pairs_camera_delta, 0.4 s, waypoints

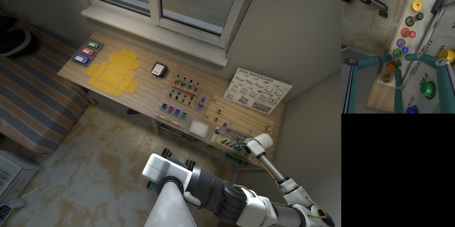R 508 246 1113, -1 30 95, 57 -78 26, 32, tips 0 -23 200, 20 11 200, -19 11 200. Base. Camera 1253, -1 -36 -93

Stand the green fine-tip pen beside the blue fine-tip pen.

position x=-6 y=-10 z=-29 grip=-1 thumb thumb_x=+0 thumb_y=+0 thumb_z=+0 index index_x=-1 index_y=-1 index_z=+0 middle middle_x=+0 middle_y=+0 middle_z=+0 | base forward=+0 left=+0 turn_left=+0.0
